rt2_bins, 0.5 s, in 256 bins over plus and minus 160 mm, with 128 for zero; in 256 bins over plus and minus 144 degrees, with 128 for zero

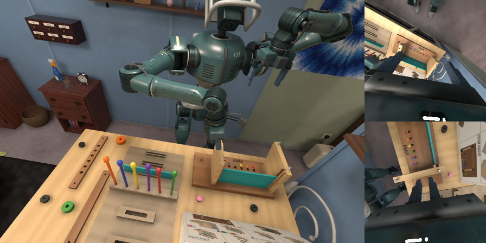R 485 -85 232, 7 28 -96, 97 -26 -1, 18. L 341 91 415, 0 0 -100, 0 100 0, 110. Base. Camera 858 -318 719, -71 15 -69, 13 99 9

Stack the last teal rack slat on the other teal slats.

0 118 37 100 131 127 127 213 128 128 128 128 128 128 0 128 128 128
